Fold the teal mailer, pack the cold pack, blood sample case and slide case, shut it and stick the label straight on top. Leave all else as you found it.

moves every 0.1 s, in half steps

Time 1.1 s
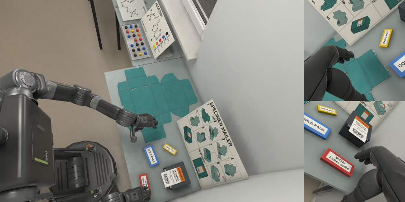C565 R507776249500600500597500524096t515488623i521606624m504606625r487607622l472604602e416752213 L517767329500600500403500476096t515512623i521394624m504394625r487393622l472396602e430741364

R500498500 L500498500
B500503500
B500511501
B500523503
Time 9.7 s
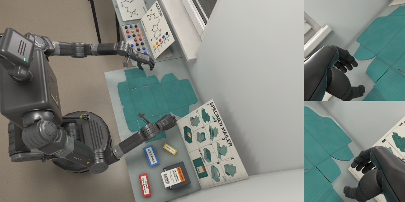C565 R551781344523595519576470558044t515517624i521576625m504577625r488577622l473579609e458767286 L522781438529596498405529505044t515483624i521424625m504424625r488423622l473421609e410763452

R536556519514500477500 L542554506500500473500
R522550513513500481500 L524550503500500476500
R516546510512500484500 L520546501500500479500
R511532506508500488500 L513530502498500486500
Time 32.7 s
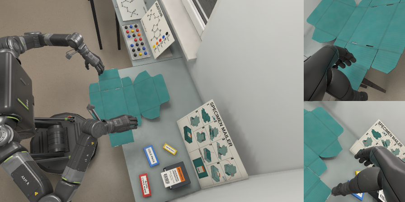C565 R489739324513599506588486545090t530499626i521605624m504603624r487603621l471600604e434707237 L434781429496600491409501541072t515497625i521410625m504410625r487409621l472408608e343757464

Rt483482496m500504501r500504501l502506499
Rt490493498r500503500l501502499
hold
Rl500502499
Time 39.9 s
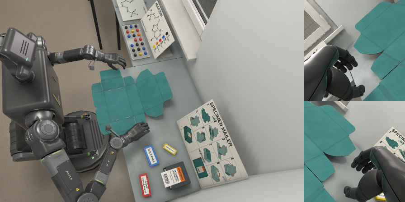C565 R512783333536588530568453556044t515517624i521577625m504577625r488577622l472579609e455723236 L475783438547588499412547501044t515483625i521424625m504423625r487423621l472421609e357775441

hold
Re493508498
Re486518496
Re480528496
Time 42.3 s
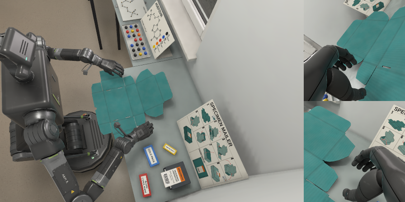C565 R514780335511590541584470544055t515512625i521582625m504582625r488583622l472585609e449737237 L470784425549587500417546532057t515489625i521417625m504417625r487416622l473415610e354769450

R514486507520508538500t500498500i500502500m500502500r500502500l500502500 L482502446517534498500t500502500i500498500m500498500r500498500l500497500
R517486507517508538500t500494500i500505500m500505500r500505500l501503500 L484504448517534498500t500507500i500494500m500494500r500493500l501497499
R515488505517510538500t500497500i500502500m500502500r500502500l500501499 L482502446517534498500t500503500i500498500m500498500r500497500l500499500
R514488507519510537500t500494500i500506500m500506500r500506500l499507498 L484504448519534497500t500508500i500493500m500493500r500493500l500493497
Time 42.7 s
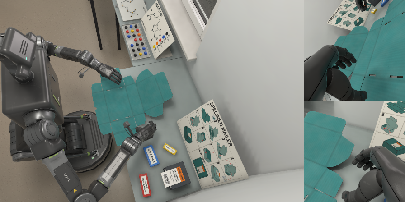C565 R517777337488584554593490535065t515507625i521587626m504587625r488587622l473587610e453735239 L467785413550587500429540558069t515495625i521411625m504411625r487410622l473410609e356765457

R514490507519510537500t500497500i500503500m500503500r500503500l499505499 L487504448521532497500t500503500i500497500m500497500r500498500l500496499
R514488507519508537500t500494500i500506500m500506500r500506500l499507497 L498506449526528493500t500507500i500493500m500493500r500493500l500494498
R514490507519508537500t500497500i500503500m500503500r500503500l500503499 L511506448529524491500t500503500i500497500m500497500r500497500l500497499
R518492508519508537500t500495500i500504500m500505500r500504500l500505498 L516508449532522488500t500506500i500494500m500494500r500494500l500496498e542536469
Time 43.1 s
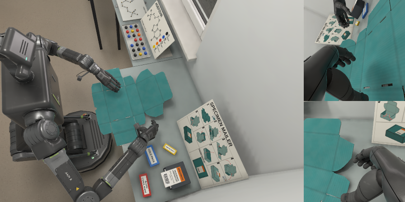C565 R518775339472571565595510530076t515501625i521592626m504592625r488593622l472594607e456736242 L466786403554584505444531577082t515502625i521404625m504405626r487404622l473404607e363766458

R522498507517510538500i500503500r500503500 L518508450534520487500t500503500i500497500e541534465
R526502509519510537500t500497500i500503500m500503500r500503500l500502499 L518510450534520487500t500505500i500495500m500495500r500495500l499496498e541530467
R529504509517508535500t500497500i500503500m500503500r500503500l500503499 L519508452532520485500m500496500l499496498e543524470
R530508511517508535500 L518510450534522487500t500504499i500496500m500496500r500496500l499495497e543524470
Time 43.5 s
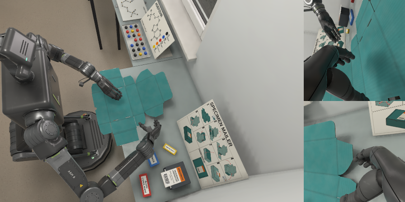C565 R523774340461553575591531526084t515497625i521596626m504596625r487597622l472596607e459740247 L470788393563576516458516589093t515507624i521399625m504399626r487399622l472402605e371772452

R530506511517508535500t500497500i500503500m500503500r500503500l500504498 L519514452534520487500
R529508509517510538500l500502499 L527532458526516488500t500502500m500497500r500497500l500496498
R529508509517510538500t500498500i500502500m500503500r500503500l500502499 L532548467518512493500t500501500i500499500
R529506512517510535500 L522544483507508496500
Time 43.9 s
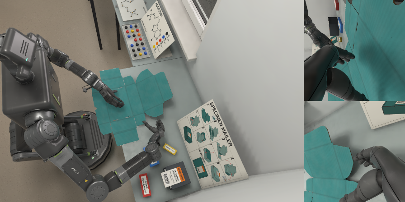C565 R529775342454533583583550526090t515494625i521600626m504599625r487600622l472600605e463745254 L476794385570568522469501595096t515510624i521398625m504396626r487395622l472399604e378776445

R527506513517508535500t500498500i500502500m500502500r500503500l500502499 L512524495
R526508512517508535500 L501514502500500500500
R528508510517510535500t500498500i500502500m500502500r500502500l500502499 L500512503
R526508509517510535500m500502500 L498512501
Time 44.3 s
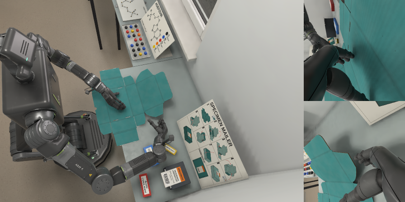C565 R534776345454511588570565528095t515492624i521602625m504601625r487603622l472602604e467748262 L477798384571567522470500595096t515510624i520396625m504395626r487395622l472397603e379777445

R526506512517510535500t500498499i500502499m500503500r500502500l500502499 L500512503500500500500
R526506512517508535500 L500512503
R524508516517508535500
R511504528514502525500
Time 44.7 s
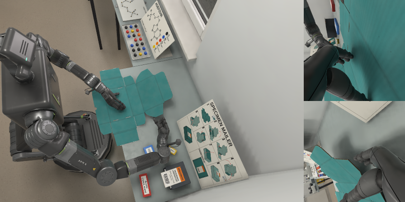C565 R539777347459490591555577533096t515490623i521600626m504604625r487604622l472603603e471750271 L477798384572566521471501596096t514510624i518396624m504395626r487395622l472397603e378776445

R494500542511498512500 Lt501501500
R485496550508494503500 Li504500501
R484498551507494502500 Li505500501
R485498553507494502500
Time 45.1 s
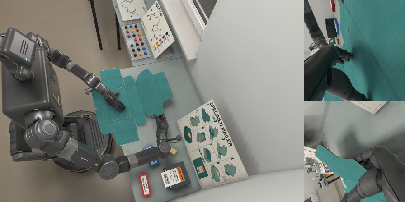C565 R537777356458481589549578540096t515489623i521600626m504604625r487604622l472603603e472752278 L477798384572566521471502596096t515510624i518396625m504395626r487395622l472397603e378776445

R485498547506494500500 Li506500501
R491496532504496502500
Lt501500500i507501501
hold
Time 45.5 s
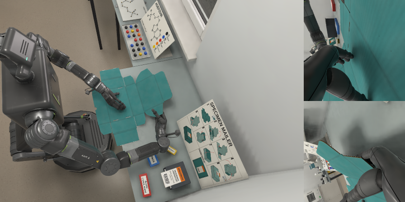C565 R535776362455478587547577544096t515489623i521600626m504604625r487604622l472603603e473754281 L478798384572566521471502596096t515511623i519396625m504395626r487395622l472397603e378777445

Lt501500500
R500500500 Li507501500
hold
hold
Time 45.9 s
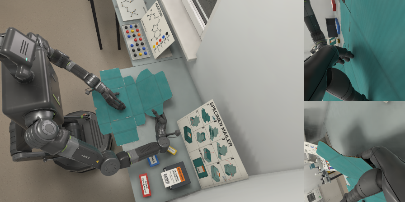C565 R535776362455478587547577544096t515490623i521600626m504604625r487604622l472603603e473754281 L478798384572566521470502596096t515511623i520395624m504395626r487395622l472397603e378777445

R500500500 Li507502501
hold
Lt500499500
Li507503501
Li507504501
Li507505501
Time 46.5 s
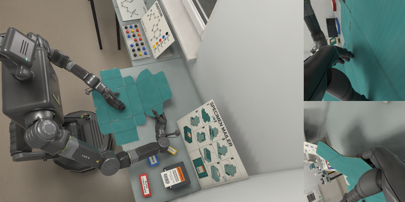C565 R535776362455478587547577544096t515490623i521600626m504604625r487604622l472603603e473754281 L478798384572566521470503595096t515510623i521396624m504395626r487395622l472397603e378777445

L498512501t500501500i507506501
L498516504503500503500i506507502
R494496500502500496500i500504499l500499500 L498518504500500503500i506508502
R487490498504500489500 L498520504498500501500i506509503
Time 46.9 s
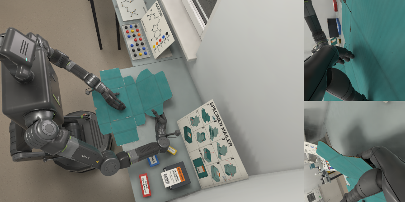C565 R535776362455478587547577544096t515490623i521600626m504604625r487604622l472603603e472754281 L478798384573566519471504596096t515511623i521397624m504395626r487395622l472397603e377776445

R478480493507498478500t500502501i500502499m500498500r500499500l500499501 L498520504500500503500i506511503
R470470489512496468500l500498501 L498520507t502498501i505512503
R462468490515496463500t500503501m500499500r500498500l500499501e469514461 Lt504497501
R457474490514496461500t500501500i500499500m500499500 Li505512503
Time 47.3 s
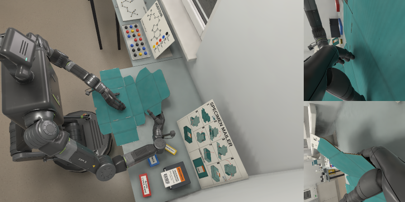C565 R529771360450481584560563550095t515492624i521603625m504603625r487603622l472601604e467756275 L478798383573566517471507595096t512512623i521399626m504395626r487395622l472397603e377776445

R452480491513494460500t500502500i500497501r500495500 Lt505496502
R452486491513492460500t500505501i500494501m500498500r500494500l500495502 Lt506496502
R451492492511492461500t500511502i500492502m500497500 Li506511502
R448502492508490461500t501518503i499489502m500495500 Lt507496502
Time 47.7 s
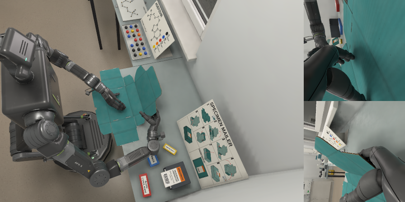C565 R521769358443488581571543556089t515496625i521600626m504601625r487598622l472598605e460760269 L478798383573566518471507595096t512512623i521400626m504395626r487395622l472397603e377776445

R448512492507490459500t501520502i499489502m500495500 Li506510502
R447518493507490459500t501520501i499488502m500495501 Lt508495502
R452520497505492464500
R460518497502494469500t500510500i499492501m500497501 Li506511502
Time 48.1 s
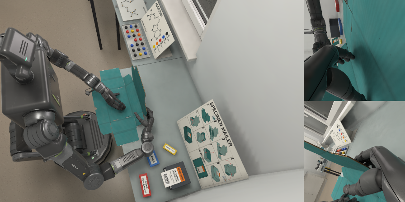C565 R509772355436502577576517563056t516521627i521589628m504595626r487597622l472596606e453764266 L478798383573566518471507595096t513512623i521399626m504395626r487395622l472397603e377776445

R475514498502496477500t500508498i500492499m500495500r500498500l500499501 Lt509494502
Rt500505498r500496500l500498501
R497504503t499486497i500494497m500489499r500486500l500490503 Lt509494502
Rt499478498i499501497m500495499r500493500l501494502 Lt510493502
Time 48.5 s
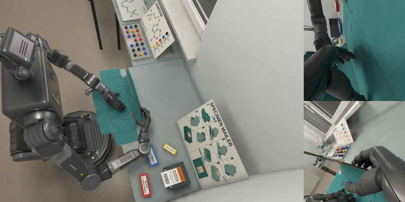C565 R506774355436508576577508564046t516525626i522584627m504589626r488592622l472593608e451765266 L478798383573566518471506595096t513512623i521399625m504395626r487395622l472397603e377776445

Rt499475499i499510497m500503499r500501500l500502499 Li505512503
Rt500481499i500515499m500510499r500508500l500508497
Rt500489500i500510501m499509500r499508500
Rm499506500 Lt510492503
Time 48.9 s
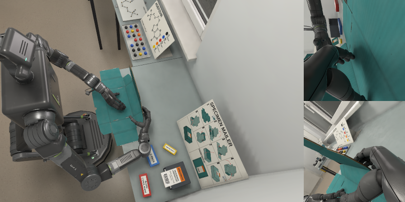C565 R506774355436508576577508564083t515499624i521596625m504598625r488598622l472596606e451765266 L478798383573566518471506595096t514512623i521399626m504395626r487395622l472397603e377776445

Lt511492503
hold
Rt500497500i500501500m500502500r500502500l500502499 Lt511491503
R494494502498498504500l500503499 Li505511502
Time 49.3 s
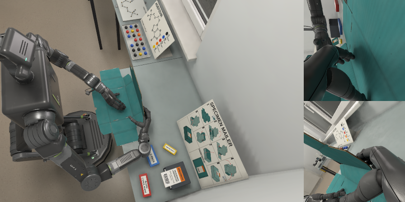C565 R506774355436508576577508564087t515497625i521598625m504600625r487600622l472597606e451765266 L478798383573566518471506595096t514511623i521399626m504395626r487395622l472397603e377776445

R487486501498498507500i500501501
R480480499497498505500t500499500i500501501 Lt511491503
R476480497496500501500m500500501 Lt512491503
R472482498496500493500m500499501r501498500 Li504512503
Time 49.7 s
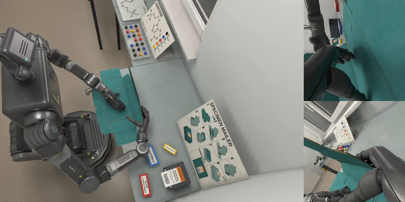C565 R503772354435508576576511564093t515494624i521601626m504603625r487604621l472600605e449764262 L478798383573566518471506596096t514511623i521399625m504395626r487395622l472397603e377776445

R468484496497498487500m500498501
R462488493497498481500m501497501r501496501e477490467
R457490493499500477500r501496501e468490464 Li504512502
R452498491499502472500m501497500r501495501 Lt512491502
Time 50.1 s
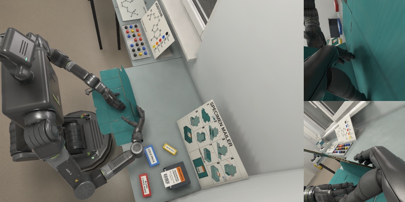C565 R495769352437517575577503564092t515493624i521601626m504601626r488604621l472600604e444762256 L478798383573566518471506596096t514511623i521399626m504395626r487395622l472397603e377776445

R450504491498504467500m500498500 Li504511502
R450510491500504466500m500500499r500495501
R450514491501506467500r500495501 Li504512502
R454520493504506468500r500495501l501500500 Lt513490503
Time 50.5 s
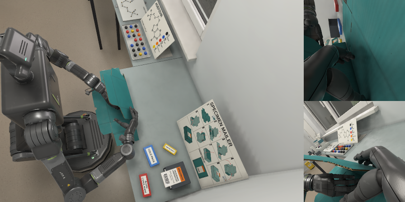C565 R485771350445531577578485561092t515494624i521601626m504600625r488602621l472601604e434762250 L478798383573565518471506596096t514511623i521399625m504395626r487395622l472397603e377776445

R457524493504506468500
R464522495503504470500 Li504512503
R472518495502504477500r499496501
R485512498501502486500l499500500
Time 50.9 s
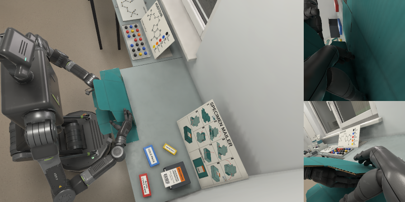C565 R478775349455540580575468558092t515494624i521601626m504601625r488601622l473601604e422765249 L478798383573565518471506596096t515510624i521399626m504395626r487395622l472397603e377776446

R493506501r499496501 Lt513491502
hold
R501502502500500503500
Li503511502
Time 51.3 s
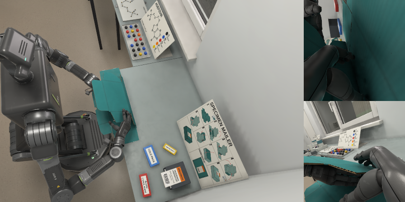C565 R477776348457540581574465557092t515494624i521601626m504601625r488601622l472600605e420765249 L478798383573565519471505596096t515511623i521399626m504395626r487395622l472397603e377776445

R508496503499498508500t500498500i500501500m500501501r499497501l500503499
R527484506498496523500r499498501 Lt514490502
R546476510497494537500m500501500
R556474512497494542500r499500500
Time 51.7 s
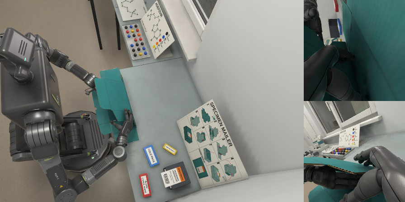C565 R481773349450535579577475559094t514492624i521601626m504602626r488601622l472602604e427764250 L478798383573565519471505596096t515511623i521399626m504395626r487395622l472397603e377776445

R557478514497494542500
R560480514498494544500r499500500 Lt514490503
R561486516498496544500r499500500
R561492516498498544500
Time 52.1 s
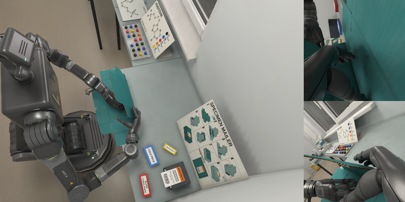C565 R492769351439519577578499563094t514492624i521600626m504602625r487602622l472602603e440763254 L478798383573566518471505596096t515511624i521399626m504395626r487395622l472397603e377776446

R560498517497500542500r499500500
R558502515497502542500e551490525
R557506514494504542500r500501500
R557510511493506541500
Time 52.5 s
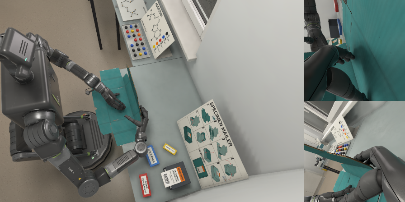C565 R502768354436504577576519562094t514492624i521600626m504602625r487602622l472602603e451761259 L478798383573565518471505596096t515510624i521399626m504395626r487395622l472397603e377776446

R557512501492510539500
R555512481489514536500
R554510453487518527500 L500520506
R549504425485520516500 L500518506t514491502
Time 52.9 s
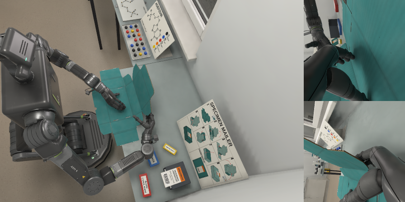C565 R514770351443493582572544554094t514492624i521600626m504602625r487603622l472602603e455758260 L478798383573566518471505596096t515510624i521399626m504395626r487395622l472397603e377776446

R538500419480518501500t501502500i500499499m500498500r501498500l500499501 L500508506
R524498442475508487500t501506501i500501499l500498501 L500490506
R513498470473498475500t500501500i500503499r500499500l500502499 L497476508498498507500t504495501i501503501r501502500l500501501
R508500485472494468500t500501500i500502499m500497500r500497500l500499501 L493476514493496519500t498494502i499497500m500501500
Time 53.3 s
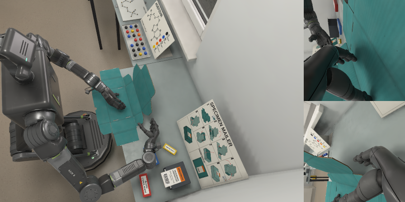C565 R520771339450505586577548542088t515495625i521597627m504600625r488601622l473600605e455752252 L478797384572567519471504596089t521506625i523408627m504395626r487395622l472397603e379776446

R507500486471494467500t500502500i500502499m500496500r500495500l500497502 L490478519490496528500t493489502i497500500m500504500r500504500l500502501
R507498486471496467500t500503500i500501499l500497502 L489484520489496533500t495480502i498508500m500506500
R505500488471496470500t500504500i500499498m500496500r500496500l500497502 L486486520491496535500t497503498i499498498m500502499r500503500
R505500488472494468500t500506501i500505499m500498500l500498501 L487486522489496536500t499510498i500493498m500500499r500503500l500502501
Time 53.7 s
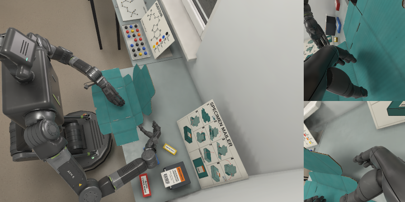C565 R521772336452536580586536536082t515498625i521596627m504596625r488596622l473598606e456746248 L475793387556581516467504594071t516491627i521409627m504400625r487400622l472400604e385773451

R505498488472494468500t500500499i500507498r500499500l500499500e506468479 L487486522489498536500t499501499i500499500m500503500r500505500l500504502
R504498489472494468500t500502500i500501499m499497500r500497500l500497501 L487488522489498536500t500503499i500501500m500505501r500503500l500499500
R503496492471496470500t500502499i500491499m499496500r500496500l500497501 L487488522491496535500t500500499i500503500m500506501r500505500l500501500
R502492496471496470500m500496500 L489488520489496533500t500502499m500505500l500503501
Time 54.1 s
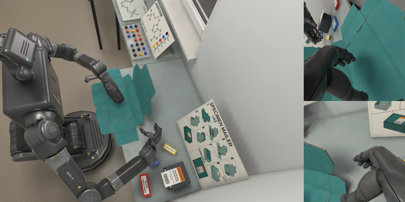C565 R523773333459559569591524534078t515501625i520596627m504592625r488593622l474591608e457740245 L471791391534593510465503594079t515499625i521406626m504404626r487404622l472401605e391770454

R502490499471496470500t500503500m500497500r500497500l499500500 L489488520489496533500t500498499i500502499m500504499r500505500l500505502
R503490500472494468500t500507500i500504500m500497500 L487490522489496536500t500497500m500504500l500503501
R503490503472494468500t500515500i500498501m500494500r500497500l499501500 L490490519492498531500t500499500i501500500m500501500
R501490502472494468500t500501500i500499500m500499500 L494492511495498518500t500490500i500504500m500504500
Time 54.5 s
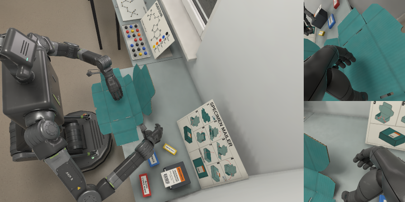C565 R524772332470577557593512534069t515507624i521594626m504589625r488590622l473589609e458736243 L469790394515599505462501593074t515497624i521408625m504409625r488409622l473410609e396767457

R501490502471496470500t500506500i500492500m500498500r500497500l499500500 Lt500499500i500502500m500501500
R501492502471496470500t500495500i500495499 Lt500497500i500502500m500501500
R501492502474494470500t500498500i500499500m500498500r500498500l500498500 L498500501t500505500i500499500m500499500
R501492502474494470500i500498500l500499500 Lt500503500
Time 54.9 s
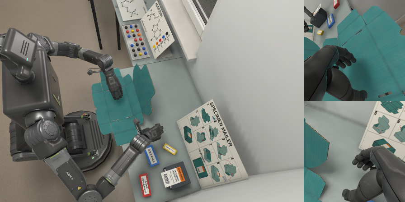C565 R525772331488592538593497536061t515510624i521587625m504586625r488587622l473588609e459735243 L468789395510599503462501592069t515494625i521410625m504410625r488409622l474411609e397767457

R501492502472494468500i501500500m501500500r500498500l500498500
R500492503471496470500t500506500i500496500m500499500
R498494501472496471500t500501500i500499500
R500494500474496470500t500503500i500498500r500498500l500499500
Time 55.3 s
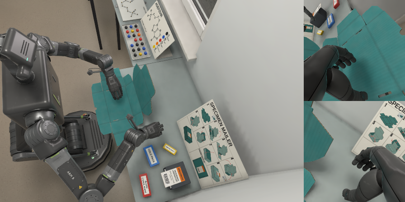C565 R526770330507598520590485541058t515512625i521585626m504585625r488585622l473586609e460735244 L468789395510599503462501592072t515496625i521410625m504410625r488409622l474411609e397767457

R500494500476494473500t501514499i500492500m500495500l500499500
R500496503486496483500t500500499i501500500m500499500
Rt500497500i500499500m500499500
Ri500502500
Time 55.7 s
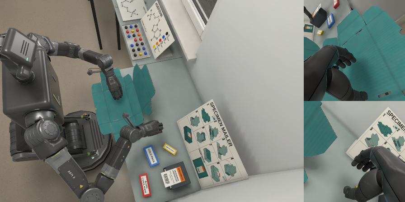C565 R527770330519598510587479545052t515515624i521582626m504583625r488583622l473585609e460736245 L468789395510599503462501592072t515496625i521410625m504410625r488409622l474411609e397767457

hold
hold
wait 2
R497498500 L498498501e498504494
hold
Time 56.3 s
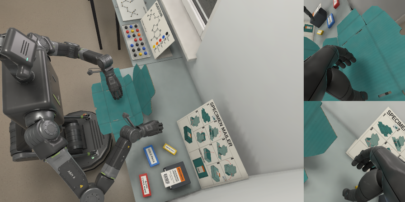C565 R527770330519598510587479545055t515512624i521582626m504583625r488583622l473585609e460736245 L468789395510599503462501592072t515496625i521410625m504410625r488409622l474411609e396767457

hold
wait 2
L501498502 B499500500
L505498503 B497500500
L510498505 B494500500
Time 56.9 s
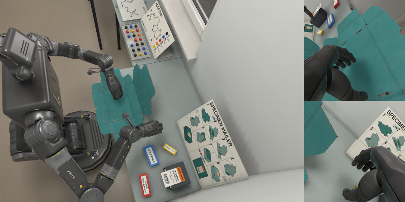C565 R527770330519598510587479545055t515512624i521582626m504583625r488583622l473585609e459736244 L468789395510599503462501592072t515496625i521410625m504410625r488409622l474411609e396767456

L512498505 B492500500
L517498507 B490500500
L521498509 B489500500
L523498509 B488500500
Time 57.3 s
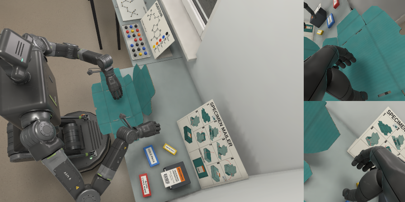C565 R523770329519598510587479545055t515512624i521582626m504583625r488583622l473585609e456736243 L468789395510599503462501592072t515496625i521410625m504410625r488409622l474411609e395767454

L526498509 B487499500
L528498510 B485499500
L530498511 B484500500
L530498511 B484500500
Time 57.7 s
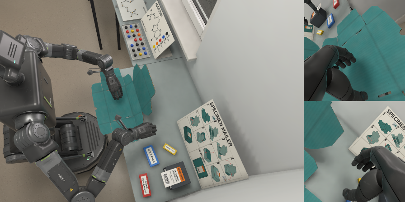C565 R517770327519598510587479545055t515512624i521582626m504583625r488583622l473585609e450736241 L468789395510599503462501592072t515496625i521410625m504410625r488409622l474411609e393766452

L530498513 B483500500
L532500512 B483500500
L532498512 B484500500
L530498511 B485499500
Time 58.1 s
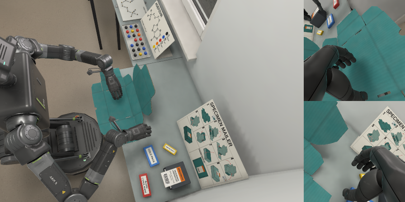C565 R510770324519598510587479545055t515512624i521582626m504583625r488583622l473585609e443736239 L468789395510599503462501592072t515496625i521410625m504410625r488409622l474411609e391765449

L530498511 B485499500
L526498509 B486500500
L525498510 B487500500
L520498511 B488500500
